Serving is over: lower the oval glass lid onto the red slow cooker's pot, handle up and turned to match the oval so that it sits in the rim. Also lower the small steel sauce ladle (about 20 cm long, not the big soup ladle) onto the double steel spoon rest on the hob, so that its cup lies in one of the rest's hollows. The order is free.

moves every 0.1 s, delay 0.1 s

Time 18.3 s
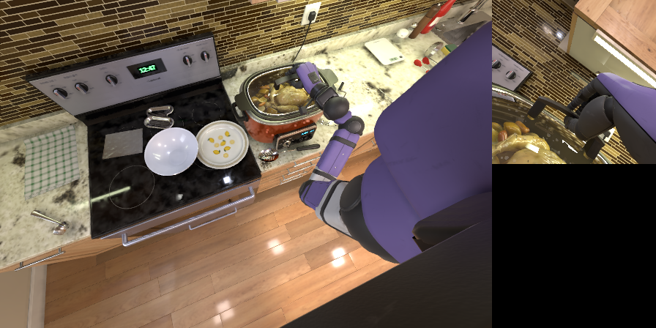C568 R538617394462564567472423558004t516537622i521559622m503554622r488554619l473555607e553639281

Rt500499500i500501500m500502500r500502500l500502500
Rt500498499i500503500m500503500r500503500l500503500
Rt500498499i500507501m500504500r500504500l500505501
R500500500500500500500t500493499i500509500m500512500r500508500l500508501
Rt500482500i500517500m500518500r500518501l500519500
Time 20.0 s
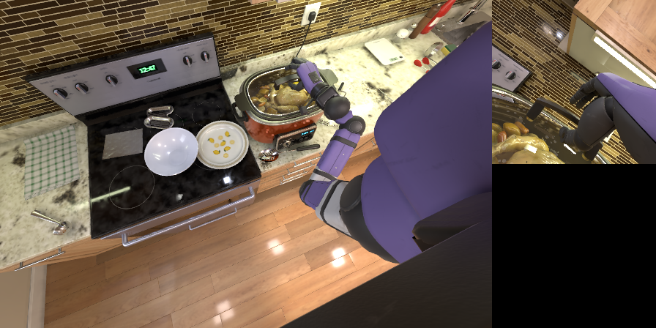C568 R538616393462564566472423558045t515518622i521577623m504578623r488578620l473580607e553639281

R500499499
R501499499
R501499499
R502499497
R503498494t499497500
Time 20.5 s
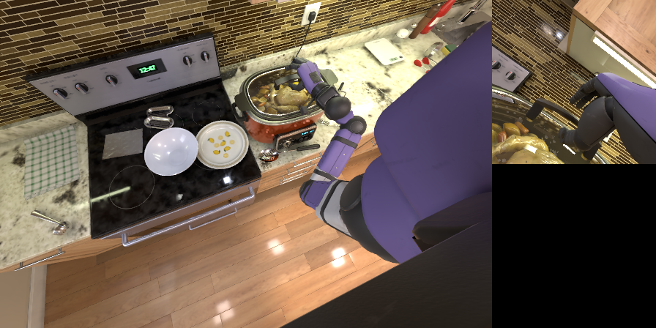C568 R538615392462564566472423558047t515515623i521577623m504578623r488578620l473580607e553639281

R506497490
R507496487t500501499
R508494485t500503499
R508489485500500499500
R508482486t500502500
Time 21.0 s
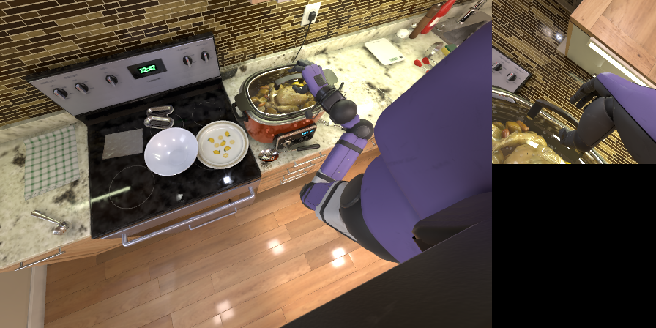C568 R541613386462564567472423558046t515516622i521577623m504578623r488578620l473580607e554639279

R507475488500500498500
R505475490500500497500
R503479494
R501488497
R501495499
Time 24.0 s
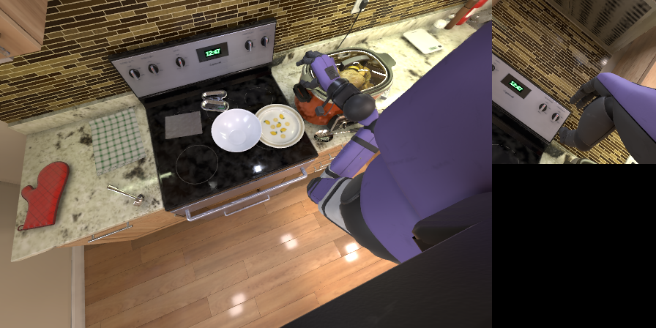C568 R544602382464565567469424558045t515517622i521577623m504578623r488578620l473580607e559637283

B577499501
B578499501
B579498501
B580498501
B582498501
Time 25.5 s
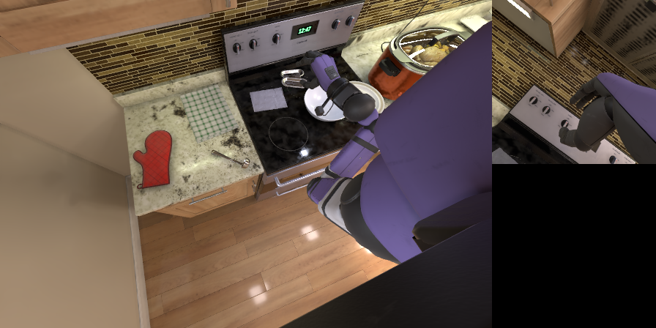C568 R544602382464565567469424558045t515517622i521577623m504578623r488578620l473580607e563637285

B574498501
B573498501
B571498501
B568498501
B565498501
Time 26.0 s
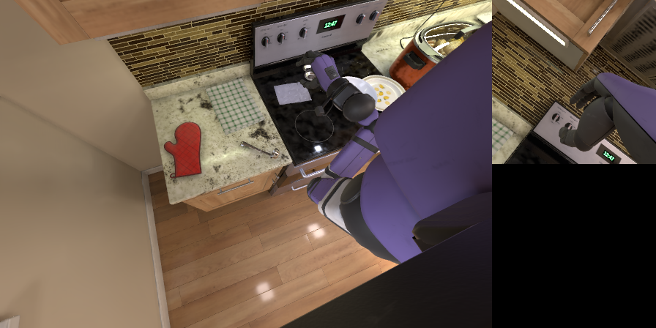C568 R544602382464565567469424558045t515517622i521577623m504578623r488578620l473580607e562637284

B562498500
B559498501
B555498501
B552498501
B549498500
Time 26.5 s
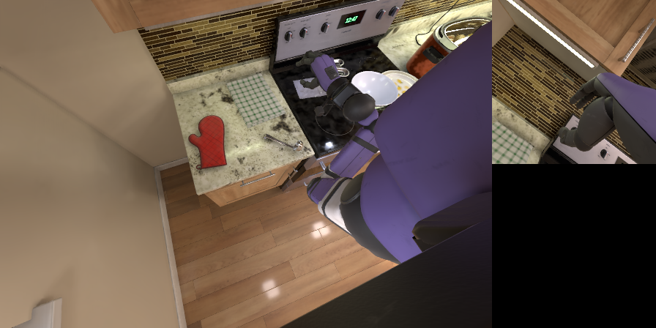C568 R544602382464565567469424558045t515517622i521577623m504578623r488578620l473580607e559637283

B545499500
B541499500
B537499500
B533498501
B528499501
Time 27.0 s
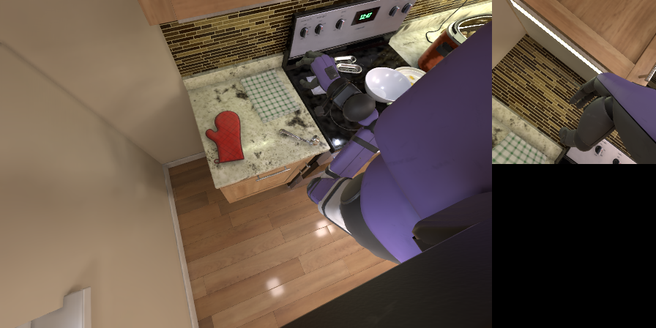C568 R544602382464565567469424558045t515517622i521577623m504578623r488578620l473580607e559637283

B523499500
B519500500
B515499500
B511499500
B506500500
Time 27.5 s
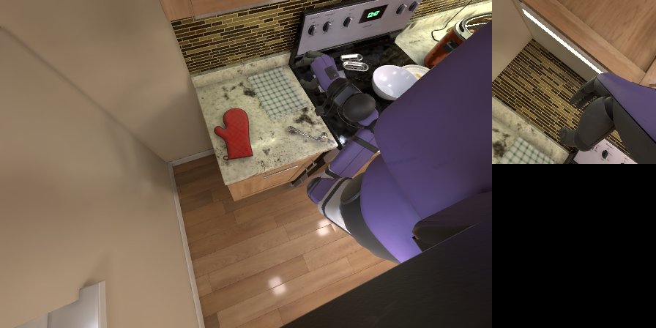C568 R544602382464565567469424558045t515517622i521577623m504578623r488578620l473580607e559637283

hold
hold
hold
hold
hold
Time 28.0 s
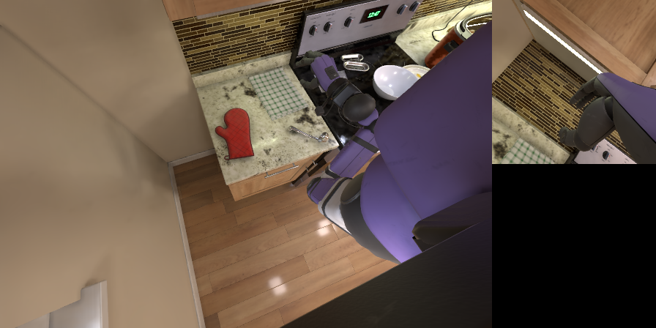C568 R544602382464565567469424558045t515517622i521578623m504578623r488578620l473580607e559637283

Rt500498500i500503500m500501500
Rt500490502i501512500m500507502r500490497l500496501
Rt500480501i502520498m501517501r501473488l503478498
Rt500479500i502521496m502523500r502461472l507462485
Rt500482499i501514497m502519499r503466465l508462470
Rt500490499i501507498m501511499r503481472l507477467
Rr501494485l504491481
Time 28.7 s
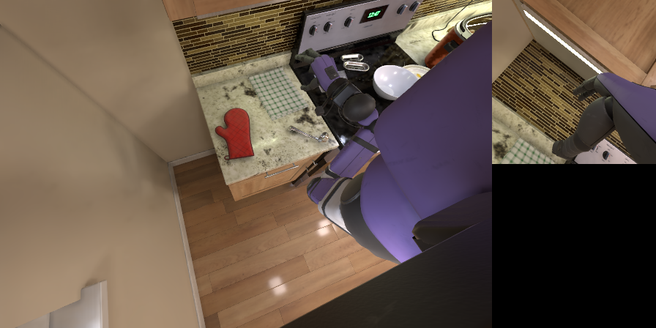C568 R544602382464565567469424558093t515493623i524602620m506602623r490535588l480538587e559637283

Rr500499495l502497490
Rt500503500i500497501m500497500l502499495
R501503499500502501500t500512500i500490503m500489500
R503508497500504502500i500489503m500489500
R504515494500508503500t500510500i500489503m500489500
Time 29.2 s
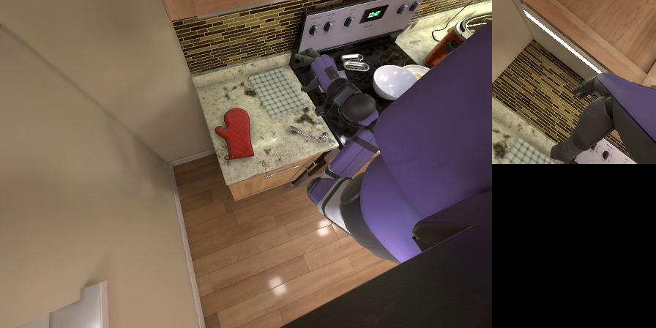C568 R544604381465565568472424558081t515500623i524595622m506596623r491532579l482533571e558638281

R506521491500511504500t500510499i500489501m500489499
R508530487499515504500t500510500i500489501m500489500
R512537484498519505500t500509500i500488500m500488500
R514542479496522504500t500507500i500490500m500489500
R515546475493523502500t500506500i500497500m500495500
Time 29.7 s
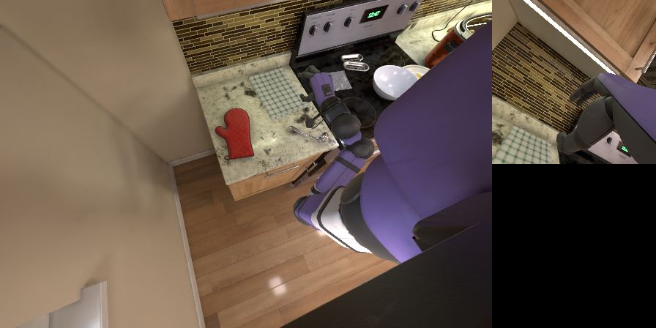C568 R550619375479565573494424565050t515513622i524578623m506578623r491532579l482533570e540642258

R516547472491522500500t500506500i500497500m500497500
R517546471490520498500t500497500i500497500m500498500r500500499
R516543471489517496500t500502499i499494499m500495499r500499497l501499499
R515538473489514495500t500502500i499500500m500499500r500500499l501500500
R512531477491510495500i500502500m500501500
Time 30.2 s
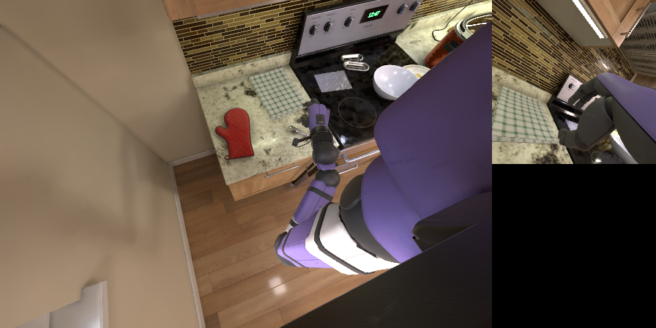C568 R558641361503577564514436576040t515517622i523572623m506573622r491531578l482532570e526638233

R510524482493508496500t500500499i500502500m500501500
R507516488494505497500t500502500i500501500m500501500l500500501
R505510492496503498500
R503505496498502498500
R500502498499501499500
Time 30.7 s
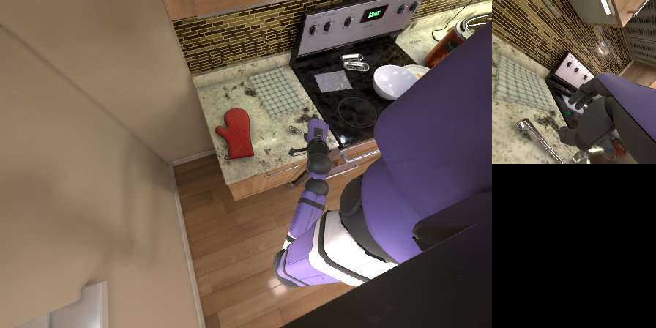C568 R562649354512582556518442580040t515520622i523575623m506575623r491532578l481532570e526636226

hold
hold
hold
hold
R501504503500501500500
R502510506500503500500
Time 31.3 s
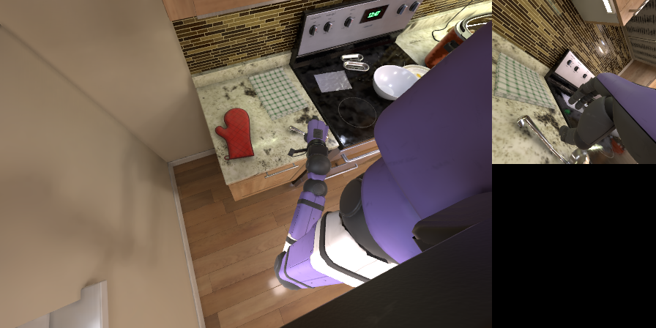C568 R562650355513582556518443580040t515520622i523575623m506575623r491532578l481532570e527636226

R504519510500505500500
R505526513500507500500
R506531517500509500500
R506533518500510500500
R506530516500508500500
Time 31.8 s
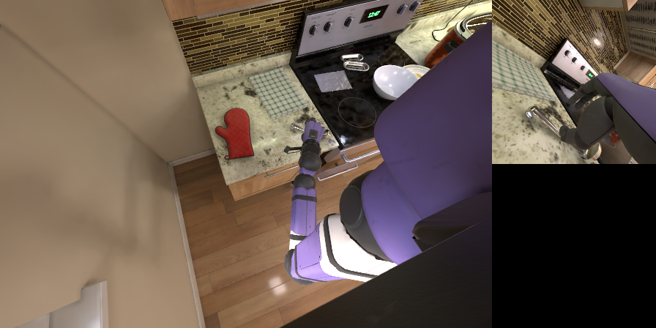C568 R565664362520582554529443577040t515520622i523575623m506575623r491532578l481532570e537638230

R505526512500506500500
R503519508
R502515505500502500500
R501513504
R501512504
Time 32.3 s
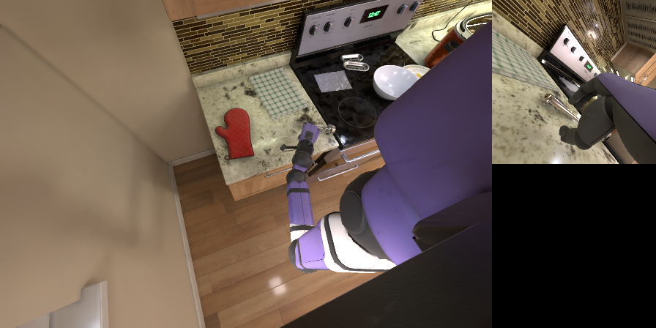C568 R566672366522582553533443575040t515520622i523575623m506575623r491532578l481532570e539640235

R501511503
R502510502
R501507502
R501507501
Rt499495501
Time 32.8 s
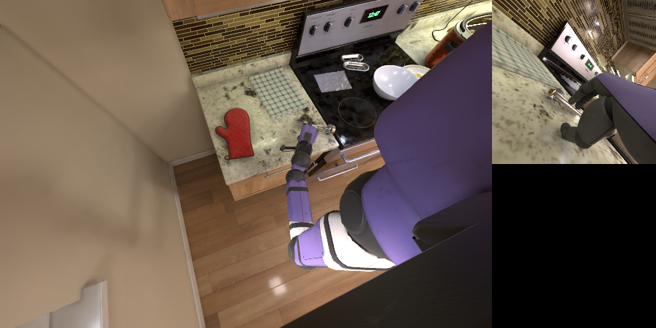C568 R567675366522582553533443575034t516526621i523575623m506575623r491532578l481532570e539640236

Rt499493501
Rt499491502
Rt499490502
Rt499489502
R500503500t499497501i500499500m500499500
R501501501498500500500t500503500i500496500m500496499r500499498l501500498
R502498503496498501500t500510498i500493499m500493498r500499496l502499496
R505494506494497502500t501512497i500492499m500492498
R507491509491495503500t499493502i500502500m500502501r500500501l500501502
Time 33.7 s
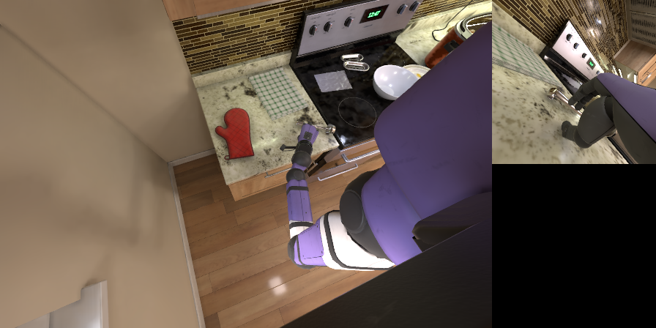C568 R567675367520585549532447579020t516533619i523569622m506568621r491531575l482531567e538640238

R509492512488493504500l500501502
R511493514485492505500l500501502
R513495515484491505500l500501502
R513496515484491504500
R512498515485491503500
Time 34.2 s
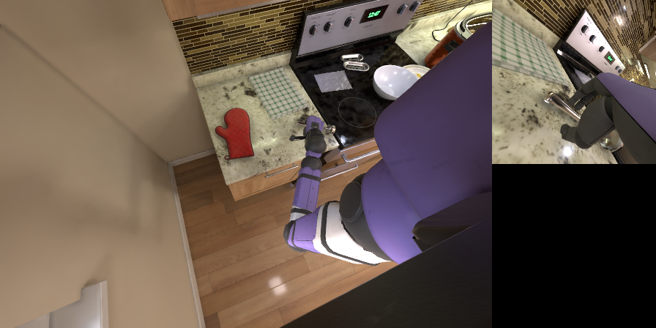C568 R572672373508595529523470592036t515522622i523573623m506573623r491531578l482532570e538642254

R510499513486492503500
R509502511487493502500
R506506507489496502500
R502510505492498502500
R500512503494499501500
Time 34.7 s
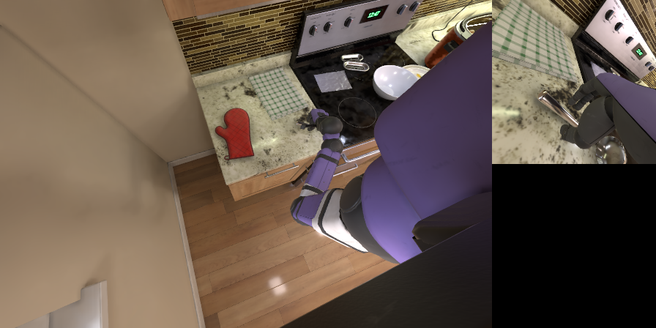C568 R576674377502599511515489598036t515522622i523573623m506573623r491531578l481533570e546642270

R500511502495500501500
R500508502496500501500
R501506501
R500504501499500500500
hold
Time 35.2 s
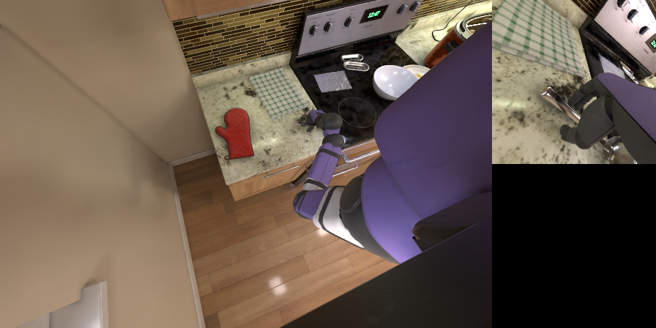C568 R576677378501600504515495599037t515521622i523573623m506573623r491531578l481533570e547641273

Rt500501500
Rt501502500
hold
Rt501505500i500498500m500496500
Rt500505500i500497500
Rm500496500
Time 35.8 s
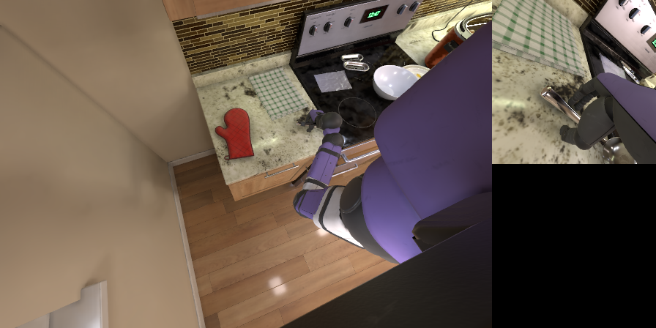C568 R576677378501600503515496599035t515521622i523571623m506570623r491531578l481533570e547641273

Rt500505500i500497500m500496500
Rt500506500i500497500m500496500
Ri500497500m500496500
Ri500497500m500496500
Rt501507499i500497500m500496500
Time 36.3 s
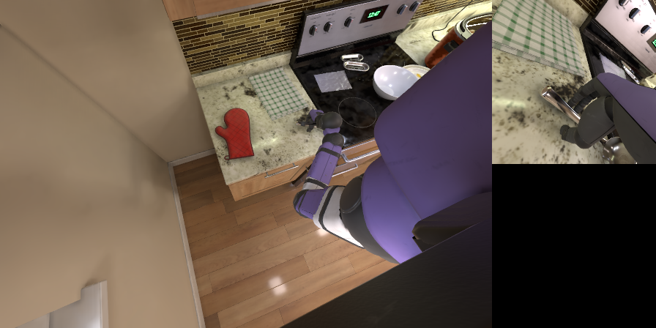C568 R576677378501600503515497599029t514522623i523567623m506564623r491531578l481533570e547641273

Rt501508499i500497500m500496500
Ri500496500m500495500
Rm500496500
Ri500496499m500495500
Rt500507499i500496499m500495500
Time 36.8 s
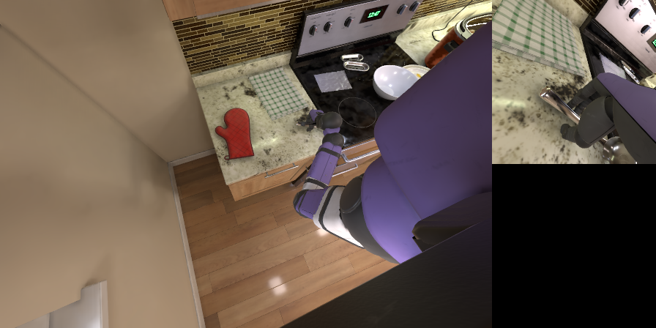C568 R576677378501600503515497599021t515524622i523562623m506557623r491531578l481533570e547641273

Rt500507500m500495500
Rt500502500i501500500m500495500
Rm500497500
hold
hold
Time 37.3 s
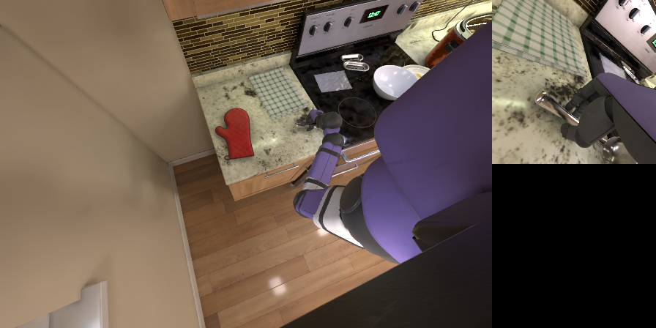C568 R576677378501600504515496599017t515524622i524560622m506551623r491531578l481533570e547641273

Rt501507499i499503501m500498499
Rt502516496i499499500m500494497r500499497l501499499
Rt503527491i498492498m499489494r500499496l502499496
Rt504532487i498487496m498486492r500499496
Rt502519492m498487492r500499496l502500496
Rt501515493i499492497m498490495r500499496l501500496
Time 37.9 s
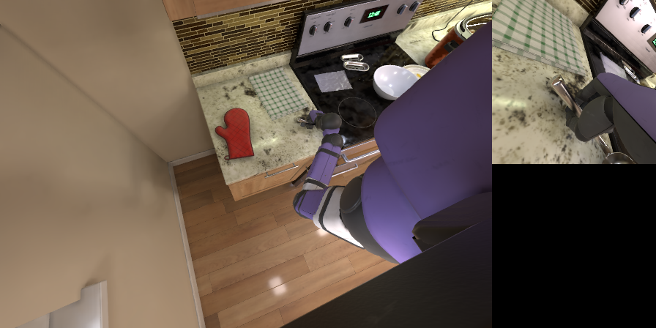C568 R576678378501600504515496599000t518546616i522555621m505541617r491530574l483531566e547641273

R500500500r500499496l501499496
Rt500506498i499495499m500499501r500499496l501499496
Rt499499502i500498500m500502503r500499496l501500496
Rt499499501m500502502r500499496l501500497
R500500499t499502500i500495499r500499496l500500497
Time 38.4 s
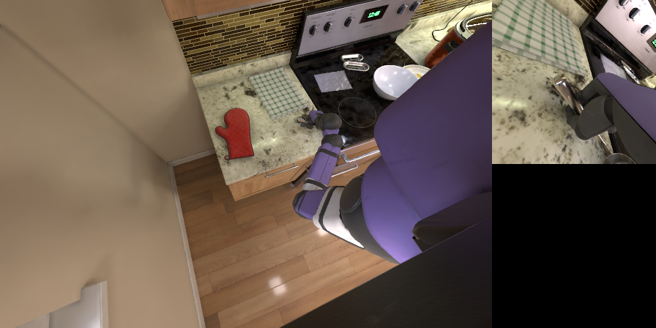C568 R576678378501600504515496599000t517545618i523555621m505540619r492528569l484531559e547641272

Rt499503499m501505500r500500496
hold
Rt499503499r500500497
Rt499504499m500498501r500500497
Ri498495499
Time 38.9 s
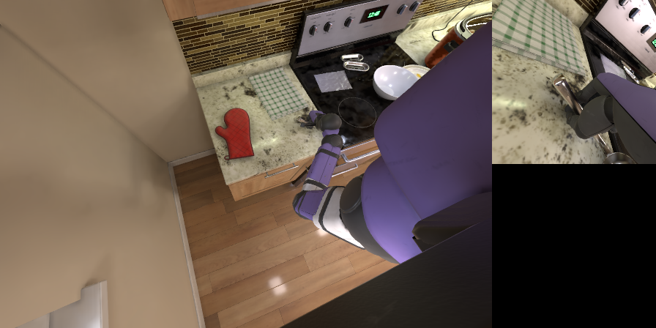C568 R576678378501600504515496599000t518546618i524555621m506542618r492528565l483531557e547641272

R500499500m500499500r500501498
R500494500t499506498i499494498m500502500r500501498
R500487500501500500500t499507497
R500479500503500500500i499493498m499498500
R500474499503500500500t499503499i498495499m500498501
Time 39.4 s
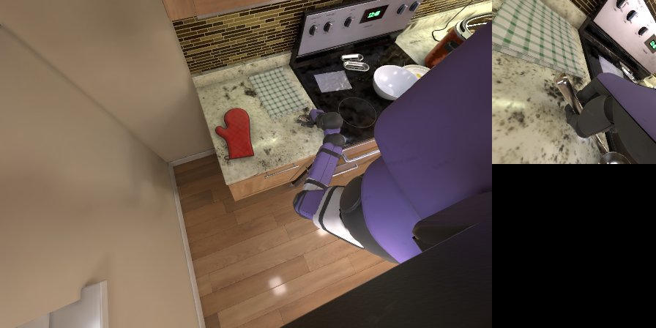C568 R576674378501600506515494599000t517547618i524555621m505542619r492529564l483531556e547641273

R500473500503500500500
R500474501m501504500
R500481500502500500500i499495498
R500487500t499505497i499494498m500502499
R500495499t499503498m500502500
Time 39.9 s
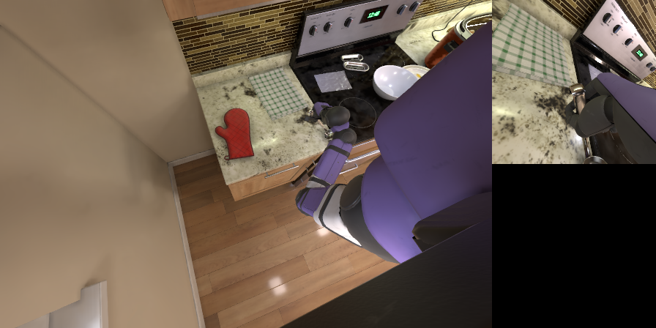C568 R576663377502599510515490598000t518547618i523556621m506543619r492529564l483531556e550640275

Ri499494498m500502501
R500500500m500498501
Rt499503499
Rm500500501
R499501500m500499500
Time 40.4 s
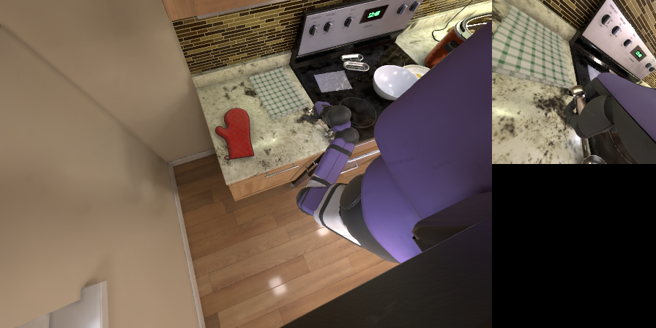C568 R576662378502599510515490598000t518546618i523555621m506542620r492529564l483531556e550640275

R499504501500501500500
R497508502t499504498i499494498
R495514503500502500500t499505498m499498499
R495517503500503500500t499504499m500503500
R495519502499503500500t499505498m500499499
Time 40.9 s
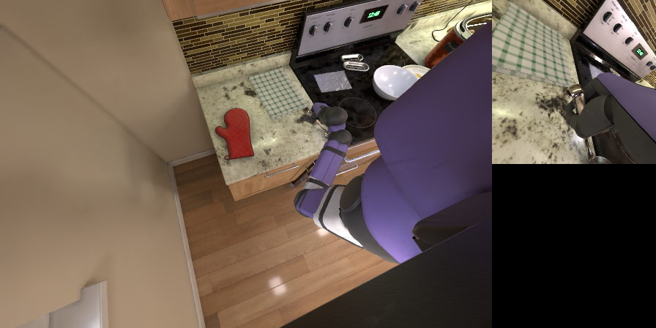C568 R574668379501600509518491598000t517547618i524555621m505542619r492529564l483531556e547641273

R497518502499503500500t500507496i498492497m501501499
R497517501499503500500t499503498i499495498m500503500
R498516500498502500500t499503499
R499513500498502500500m500502501
R500510501
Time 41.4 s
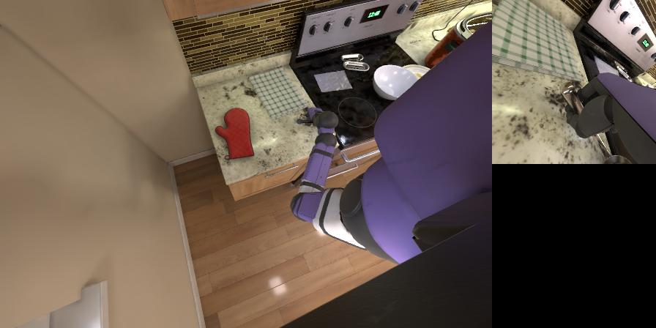C568 R573676379501600506522494597000t517547618i524556621m505543619r492529564l483531556e545641271

R499508500499501499500
R500504501500501499500
R500502501500501500500
hold
hold
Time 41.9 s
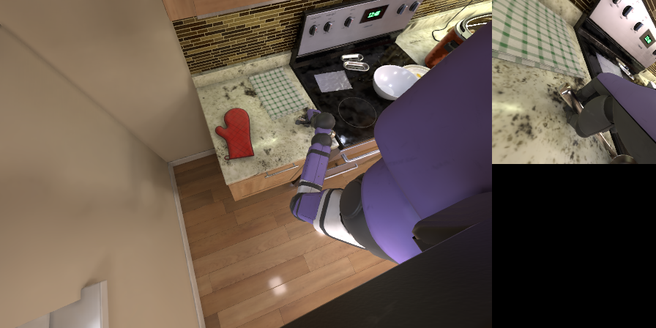C568 R573678379502600506523494597000t517547618i524556621m506543619r492529564l483531556e544642271

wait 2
Rt499496500i499499500m501508502r500500502l500500502
Rt498484503i501509502m501517503r500501507l500501509
Rt497476504i500514502m502527505r499502512l500500510
Rt497478503i500515501m501520502l499501510
Rt499488501m500514500r499502506
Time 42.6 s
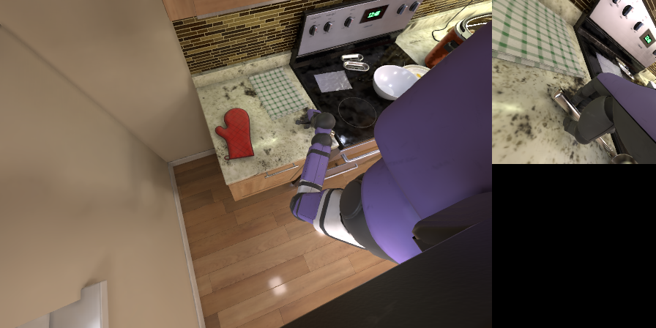C568 R573678379502600506523494597025t515528621i524569623m507567623r491530575l482531566e544642271

Rt500492501m499506500l500502504
Rt500494501
Rt500494501l500501502
hold
Rt500495501
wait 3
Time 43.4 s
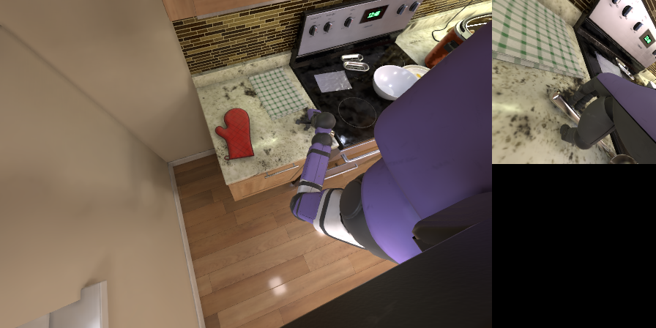C568 R573677379502600506523494597037t515521622i524573623m506573623r491532578l481532570e544641271

hold
R499501499
hold
R500500499
R500499499
R500498500
R500498500t500500501
R500497501t500503500
R500498500
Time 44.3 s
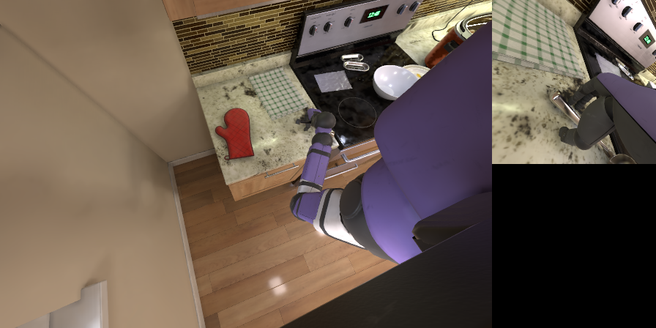C568 R573676379502600506523494597038t515520623i524573623m506573623r491532578l481532570e544641271

hold
hold
R502500499500502500500t500506499i500497500m500495500
R505500498500504500500i500496500
R509501497500507500500t500505500i500496500m500494500
R511501496501509500500t500504500i500496500m500494500
